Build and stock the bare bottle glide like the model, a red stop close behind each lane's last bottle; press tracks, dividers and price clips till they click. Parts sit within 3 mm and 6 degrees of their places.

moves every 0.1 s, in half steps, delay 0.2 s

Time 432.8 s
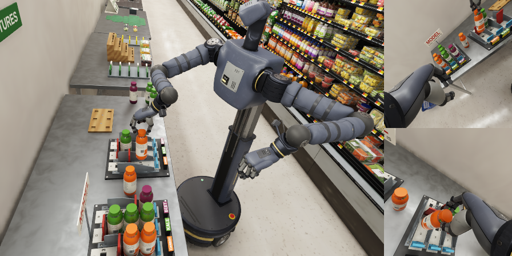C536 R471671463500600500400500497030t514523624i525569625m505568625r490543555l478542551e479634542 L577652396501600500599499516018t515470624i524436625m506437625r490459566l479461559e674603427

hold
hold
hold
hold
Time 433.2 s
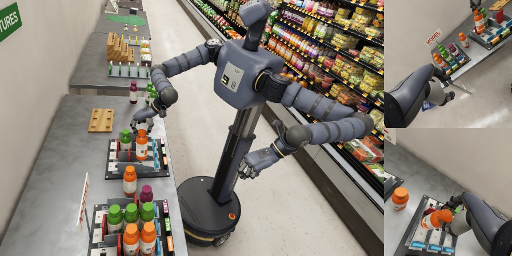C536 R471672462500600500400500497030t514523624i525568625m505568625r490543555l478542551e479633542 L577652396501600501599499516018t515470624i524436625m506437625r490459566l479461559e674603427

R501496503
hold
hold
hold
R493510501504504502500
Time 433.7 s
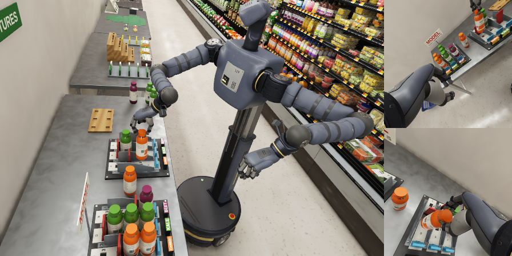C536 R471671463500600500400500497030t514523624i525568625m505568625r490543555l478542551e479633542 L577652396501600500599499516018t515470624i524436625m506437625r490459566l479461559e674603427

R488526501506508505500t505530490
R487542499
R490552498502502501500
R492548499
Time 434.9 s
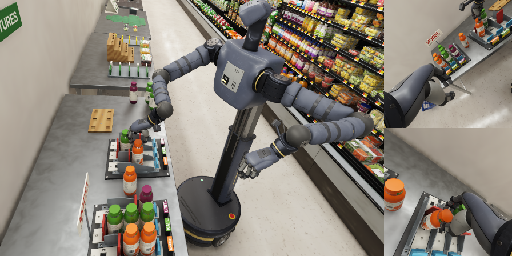C536 R467687462498600503400498501030t515523624i525568625m505567625r490543555l478542551e482640541 L577652396501600501599499516018t515470624i524436625m506437625r490459566l479461559e674603427

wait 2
R500502500
hold
R501502503i496481494m501486495
R501502503
hold
R500504500t502524493i497486496m500489496
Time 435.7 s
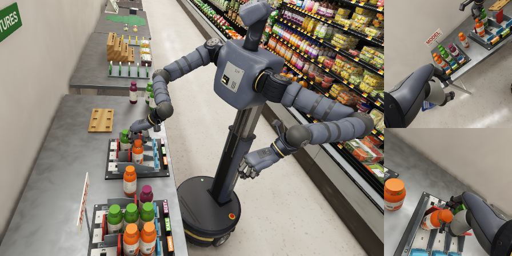C536 R468687462498600503400498501030t515523624i524569625m506567625r490543555l478542551e482640541 L577652396501600500599499516018t515470624i524436625m506437625r490459566l479461559e674603427

Rt501508499i499495499m500496499
R500502500t500499500i500501500m500501500
Rt500498500i500502500m500502500
Rt500497500i500503500m500503500
Rt500496500i500503500m500504500
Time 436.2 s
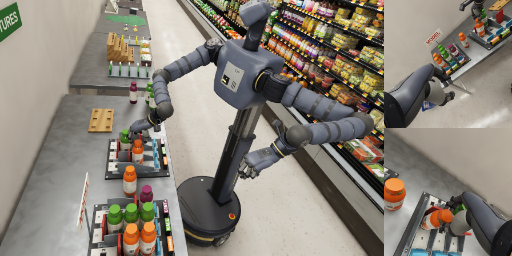C536 R468687462498600503400498501034t515521624i524570626m506568626r490543555l478542551e482640541 L577652396501600500599499516018t515470624i524436625m506437625r490459566l479461559e674603427

Rt500489500i500511500m500513500r500498504l500498504
Rt500489500i499513500m500514500l500499503
R502494501t500493500i499509500r500498507l501498506e496490498
R500474500l500500503
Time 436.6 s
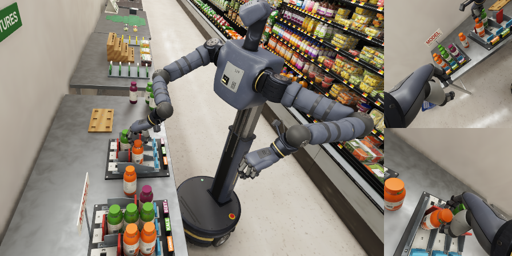C536 R467688462498600503400498501050t515514625i524578626m506578626r490542558l478541553e482640541 L577652396501600500599499516018t515470624i524436625m506437625r490459566l479461559e674603427

R497452507500498500500r500500502l500500503
R489454539500488500500r500500502l500500502
R482468573500480500500r500499503
R476486599500480500500e461490612
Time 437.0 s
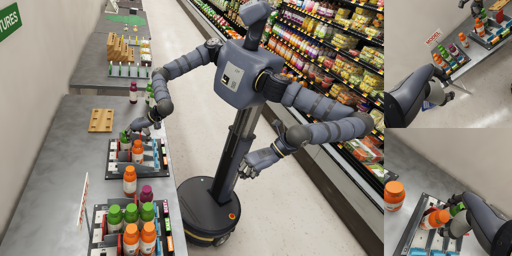C536 R467681464498600503400498499061t515509624i523584626m506585626r490541563l478540557e479636545 L577652395501600501599499516018t515470624i524436625m506437625r490459566l479461559e674603427

R472492606500482500500l501500501
R472496606500486500500
R475500605501488498500l500499501
R475500605501488498500l500499501
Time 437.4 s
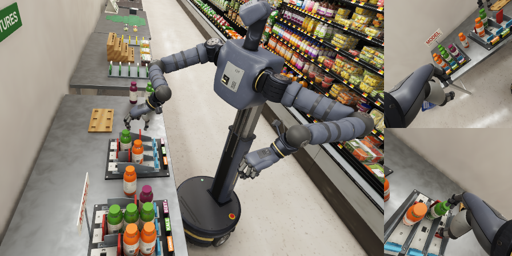C536 R462678484497600502401498485061t515509624i523584626m506585626r490540566l479540559e472634569 L577652396501600500599499516018t515470624i524436625m506437625r490459566l479461559e674603427

R475498605500486500500e504472627
R474500607500486500500e512464624
R472500606499488497500e523460620
R473500604499488497500
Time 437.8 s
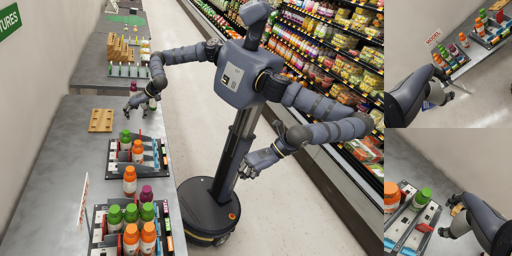C536 R456678506497600502403498476061t515509624i523584626m506585626r490540566l479539560e473629596 L577652396501600501599499516018t515470624i524436625m506437625r490459566l479461559e674603427

R475498605500486500500
R475500605500484500500
R475498605501486498500
R472500606501486498500
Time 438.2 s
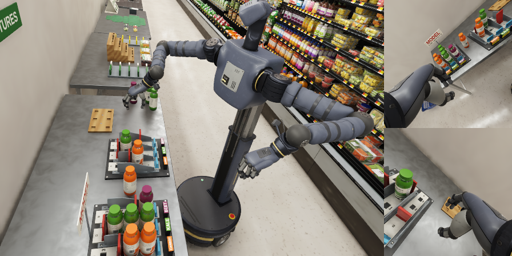C536 R451678529498600501406498466061t515509624i523584626m506585626r490540566l479539560e482620621 L577652396501600501599499516018t515470624i524436625m506437625r490459566l479461559e674603427

R472500606500486500500
R474500607498486499500
R477500606498486499500
R478500604500486500500
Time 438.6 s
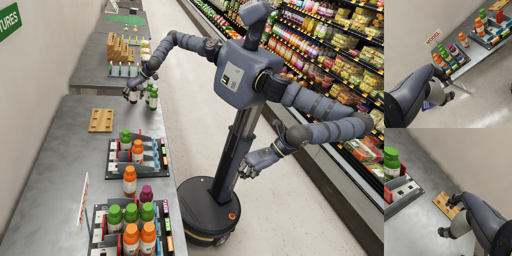C536 R445678552498600501410499456061t515509624i523584626m506585626r490540566l479539560e496608638 L577652396501600501599499516018t515470624i524436625m506437625r490459566l479461559e674603427

R478502604500486500500
R477502606501486498500
R479502607501486498500e543464521
R479502607500486500500e538470517
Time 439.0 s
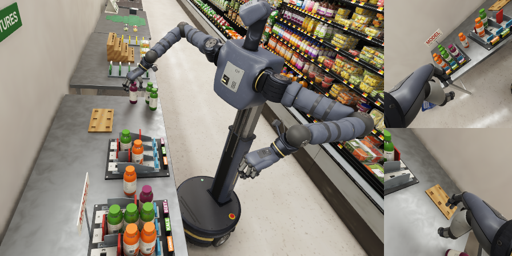C536 R440678574499600501415499447061t515509624i523584626m506585626r490540566l479539560e508597646 L577652396501600501599499516018t515470624i524436625m506437625r490459566l479461559e674603427

R479502607500486500500e533482515
R480506607500484500500e526496511
R482508604498484499500e521514512
R485516596498482499500
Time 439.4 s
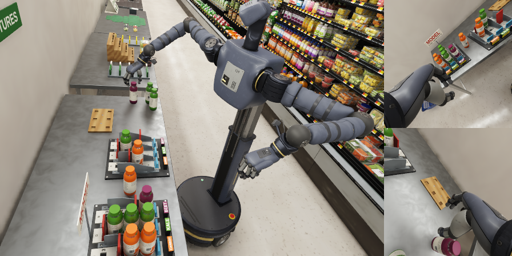C536 R436679597499600501421500439061t515509624i523584626m506585626r490540566l479539560e515593649 L577652396501600501599499516018t515470624i524436625m506437625r490459566l479461559e674603427

R486522581500482500500
R491528553500484500500
R495526526500486500500
R498516510
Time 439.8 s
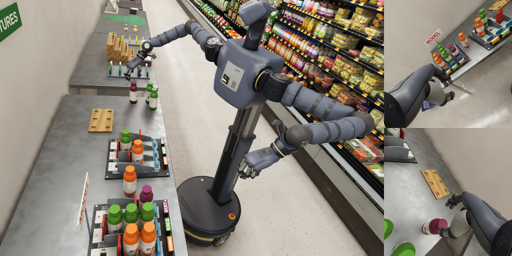C536 R432682617499600500429499430061t515509624i523584626m506585626r490540566l479539560e516597650 L577652396501600500599499516018t515470624i524436625m506437625r490459566l479461559e674603427

R499506502502496501500
R502502501
hold
R500500500
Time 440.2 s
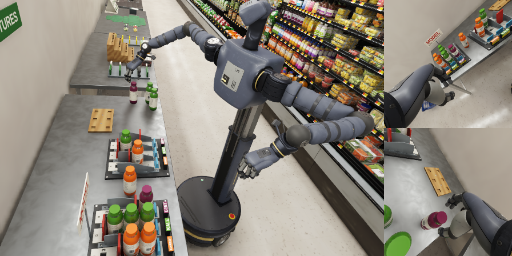C536 R432685619499600500433499426061t515509624i523584626m506585626r490540566l479539560e514599649 L577652396501600500599499516018t515470624i524436625m506437625r490459566l479461559e674603427

hold
hold
hold
hold
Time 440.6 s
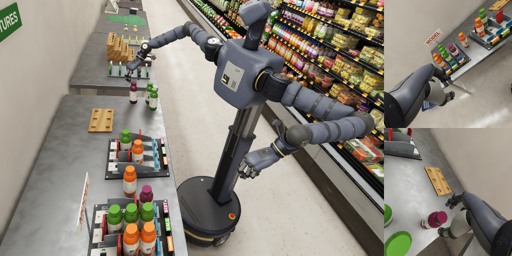C536 R432686619499600500433499426061t515509624i523584626m506585626r490540566l479539560e514599649 L577652396501600500599499516018t515470624i524436625m506437625r490459566l479461559e674603427

R501500498
hold
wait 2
R498520499501498498500t500508500i500493500m500491500
R499538497499496497500t500512500i500489500m500488500
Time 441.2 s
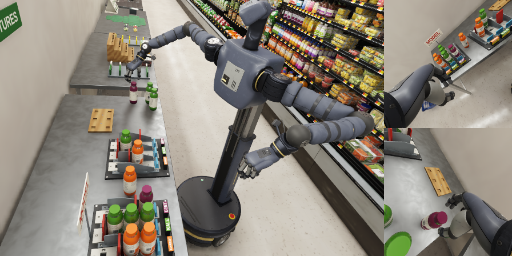C536 R432686618499600500433499426061t515509624i523584626m506585626r490540566l479539560e514599649 L577652396501600500599499516018t515470624i524436625m506437625r490459566l479461559e674603427

R499538497t500512500i500489500m500488500
R498528499t500511500i500487500m500488500
R500514500t500509500i500494500m500494500
R500504500t500497500i500494500m500499500
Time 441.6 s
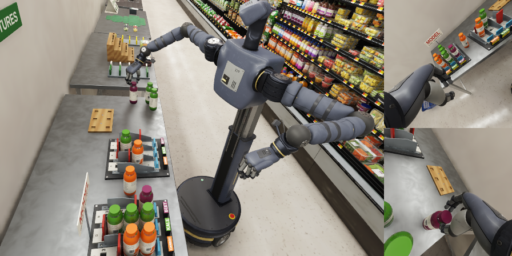C536 R432693618500600500434500425036t515521625i523572626m506571626r490540566l479539560e510601647 L577652396501600500599499516018t515470624i524436625m506437625r490459566l479461559e674603427

Rt500511497i499495498m500495497r500500499l500500499
R499504502t502523493i499489496m500488495r500500497l501500497
Rt503533489i498485495m500485494
Rt503528491i499487496m500487495r500500497l501501497
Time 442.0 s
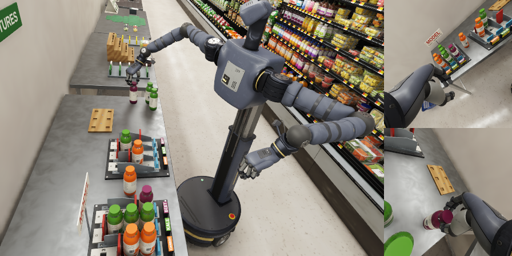C536 R432693618500600500434500425033t515521624i524569625m506569625r490540565l479539559e510601647 L577652396501600501599499516018t515470624i524436625m506437625r490459566l479461559e674603427

Rt503530491i498485496m499485495r500500497l501501497
hold
Rr500500497l500500498
Rr500500497l500500498
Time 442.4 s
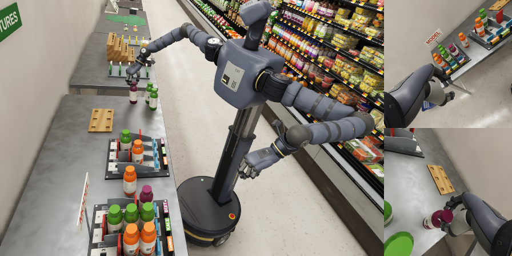C536 R432693618500600500434500425032t516522624i524569625m506569625r490540561l479540555e510601647 L577652396501600500599499516018t515470624i524436625m506437625r490459566l479461559e674603427

hold
Rt502530490r500501498l500501498
R499498502
R500478500500502500500
R501454492500506500500t502526492i498487496m500487495r499501499l500501499
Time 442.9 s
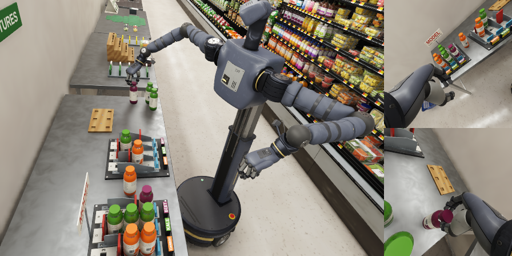C536 R432693618500600500434500425032t516522624i524569625m506569625r491540558l479540552e510601647 L577652396501600500599499516018t515470624i524436625m506437625r490459566l479461559e674603427

R508440462500516500500t503528491i498486496m500486494
R519438429500524500500t503530490i498485496m500485494r499501499
R524446408500524500500r500502499e515468505
R524458403500522500500e502472496
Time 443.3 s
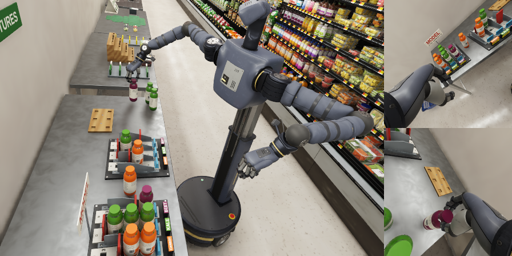C536 R433685613501600500428500431032t515522624i524569625m506569625r490541557l478541551e515596650 L577651396501600500599499516018t515470624i524436625m506437625r490459566l479461559e674603427

R524470408500522500500e495484496
R527478416501522498500e490494493
R528476414499524502500e487504494
R538484410500526500500
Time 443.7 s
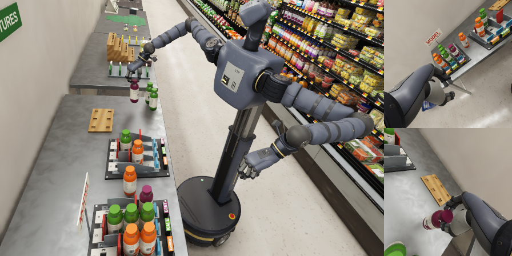C536 R438677593501600500418501443032t515522624i524569625m506569625r490543556l478542551e515592649 L577651396501600500599499516018t515470624i524436625m506437625r490459566l479461559e674603427

R542482402497530501500
R544486401500532500500
R545488404500534500500
R547490405500534500500
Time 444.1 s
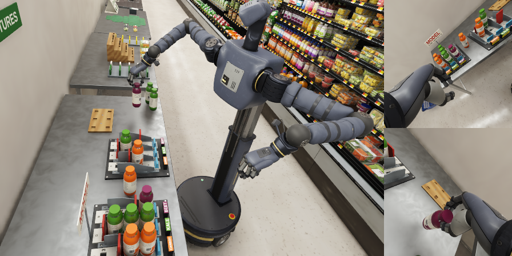C536 R447673574501600500408501460032t515522624i524569625m506569625r490543556l478542551e509597646 L577651396501600500599499516018t515470624i524436625m506437625r490459566l479461559e674603427

R547492405500532500500
R549492406500532500500
R547490405500530500500e412566403
R546490402500530500500e413562386
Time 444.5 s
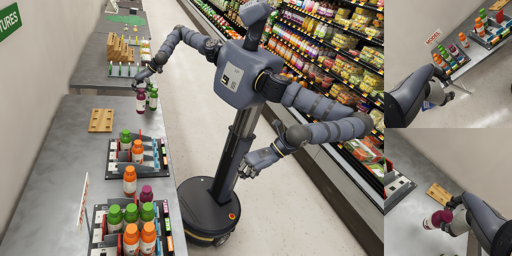C536 R457672553500600500402500483032t515522624i524569625m506569625r490543556l478542551e492610634 L577651396501600500599499516018t515470624i524436625m506437625r490459566l479461559e674603427

R544490401500528500500e421560368
R543490403500526500500e435558361
R542488402501524498500e449548354
R540488402501522498500e457516351
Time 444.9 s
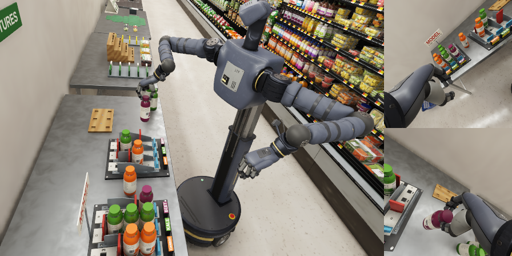C536 R466670533500600499400500504032t515522624i524569625m506569625r490543556l478542551e476623608 L577652396501600500599499516018t515470624i524436625m506437625r490459566l479461559e674603427

R537494403501522498500e463476354
R534500410502522501500e470454366
R526508433502520501500e486462395
R515514461500516500500e497480433
